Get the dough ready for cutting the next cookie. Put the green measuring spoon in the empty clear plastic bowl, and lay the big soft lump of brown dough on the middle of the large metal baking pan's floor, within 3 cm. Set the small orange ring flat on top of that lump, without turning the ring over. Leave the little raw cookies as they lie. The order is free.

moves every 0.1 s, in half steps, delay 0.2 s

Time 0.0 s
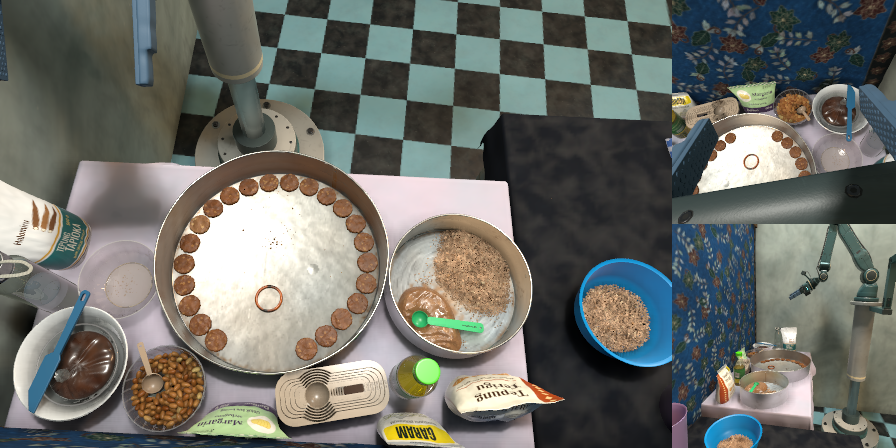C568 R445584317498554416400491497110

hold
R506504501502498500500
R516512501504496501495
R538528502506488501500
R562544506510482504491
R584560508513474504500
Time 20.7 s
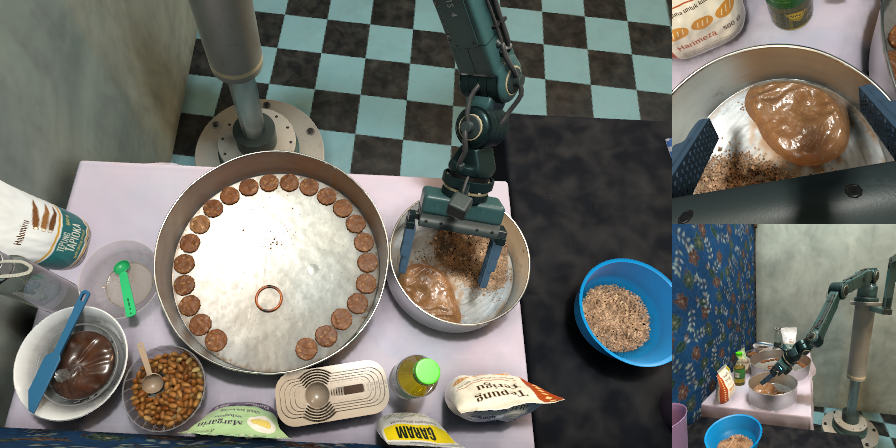C568 R543674299487571430402500518110

R500550500
R500536498500498500493
R501518492500494500500
R505508485500490500483
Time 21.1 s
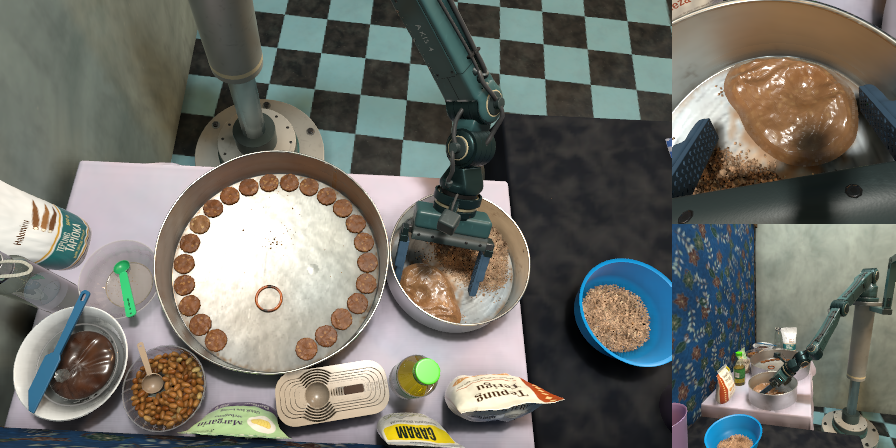C568 R543686299487571430402500518110

R508500479500486498500
R506500477500486500469
R504498474500486500500
R504502474500486500483
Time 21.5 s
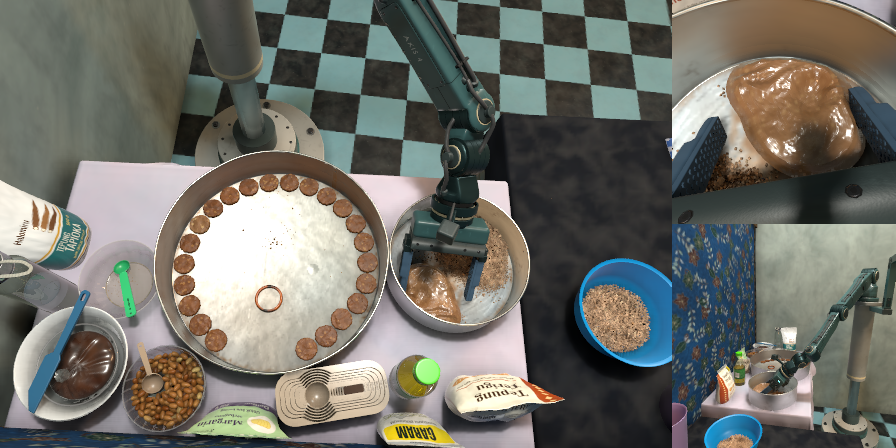C568 R544687296492571430401500511085

R500500478500490500500
R497500483500492500490
R494500487498496500490
R495500491500498498490
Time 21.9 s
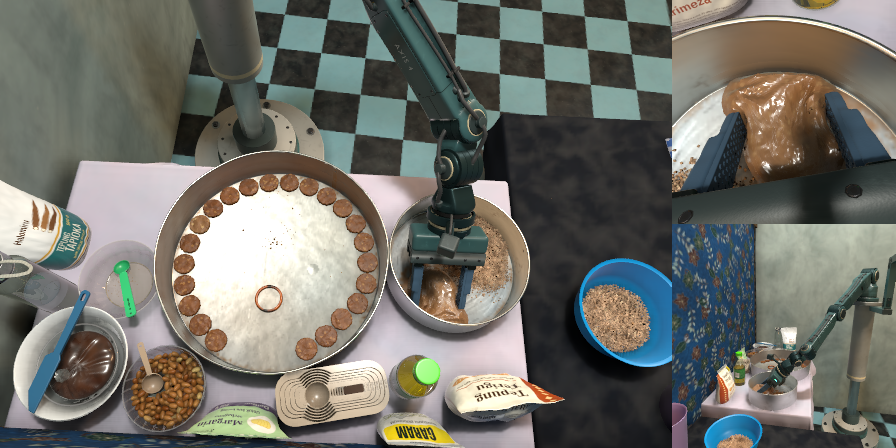C568 R544687292497571430400499504053

R497502495500500500490
R498500498500500500490
hold
R500500500500500500490
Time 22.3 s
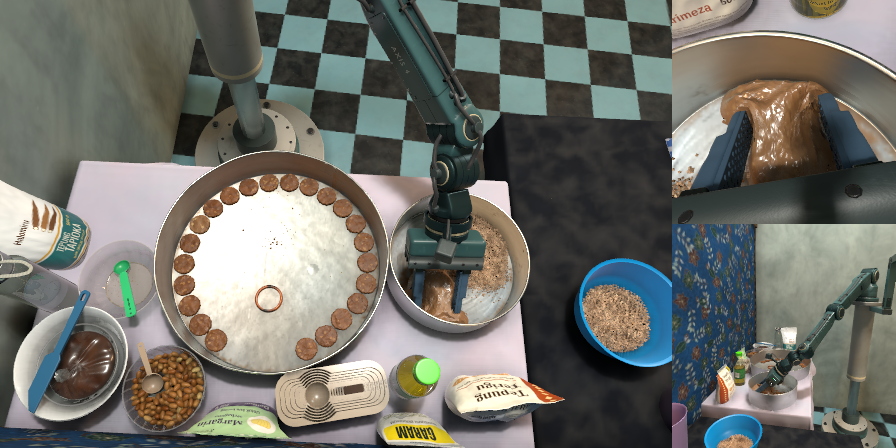C568 R543687290498571429400500502052

R498500500500500500490
R498500500500500500490
R500500500500500500490
R500500500
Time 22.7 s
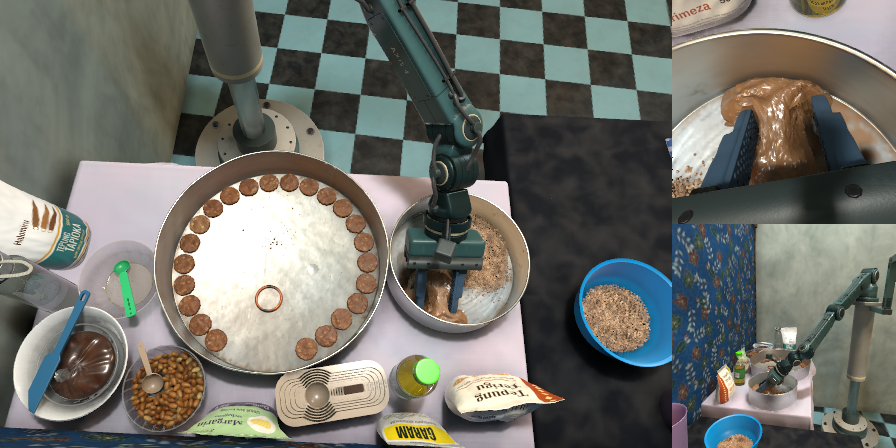C568 R543687290499571429400500502043

R500500500500500500490
R500500500500500500490
R500500500500500500492
hold
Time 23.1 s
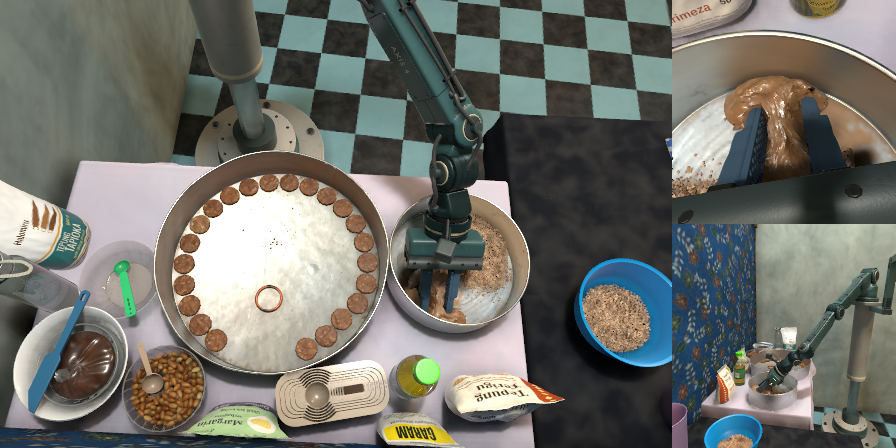C568 R543687290499571429400500502023

hold
R500502500500500500516
hold
hold
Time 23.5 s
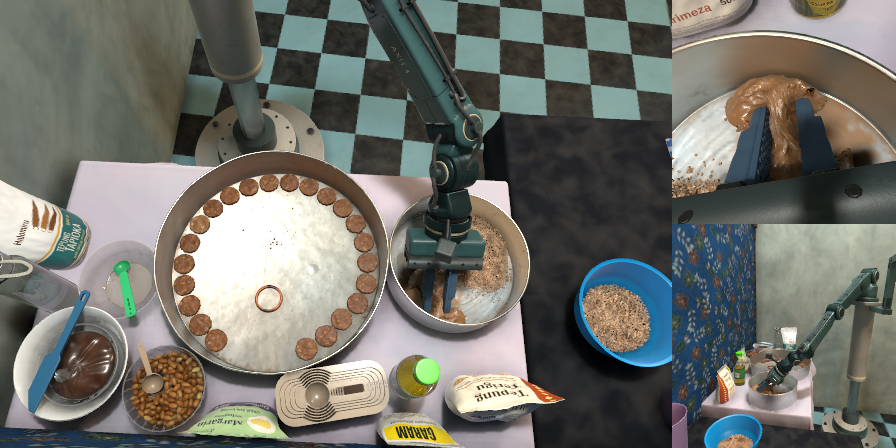C568 R543687290499571429400500502020

hold
R500496500500500500504
R500488500
R501474506502502500519
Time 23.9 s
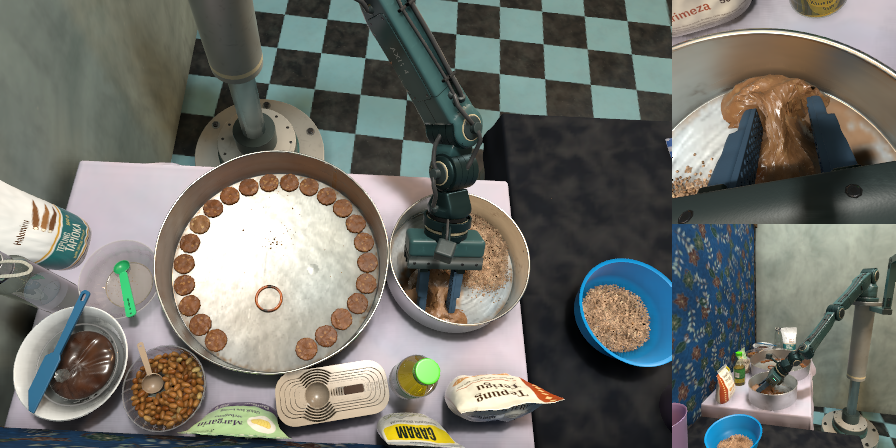C568 R543688290498571429400500502040

R498462522504512499500
R496458538511522498523
R492472549515532496500
R491490551517538497510
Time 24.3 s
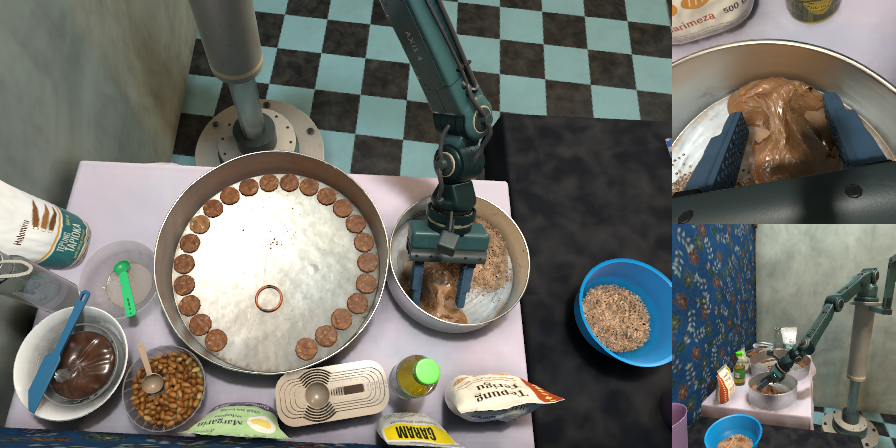C568 R543682293496572430400500506069

R493502543512532498500
R495502530508522499500
R496500513504512501500
hold
